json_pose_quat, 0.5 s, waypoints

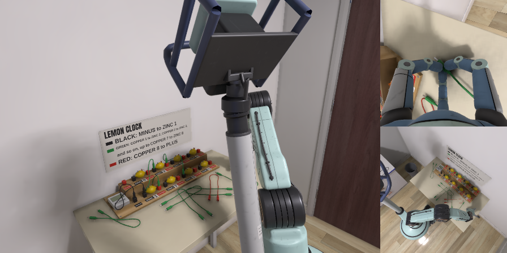R 454 -388 10, 53 -10 -84, -83 16 -54, 8, tips 0 -11 129, 11 4 132, -12 4 132. Base. Camera -300 563 697, 72 -60 -34, -65 -76 -4
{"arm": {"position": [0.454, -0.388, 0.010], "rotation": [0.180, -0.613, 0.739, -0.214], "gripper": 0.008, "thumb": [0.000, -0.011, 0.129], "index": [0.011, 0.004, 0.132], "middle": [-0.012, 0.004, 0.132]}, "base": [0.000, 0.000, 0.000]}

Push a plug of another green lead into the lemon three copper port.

{"arm": {"position": [0.451, -0.347, 0.092], "rotation": [0.139, -0.751, 0.578, -0.288], "gripper": 0.000, "thumb": [0.000, -0.009, 0.129], "index": [-0.004, 0.000, 0.121], "middle": [0.002, 0.000, 0.122]}}
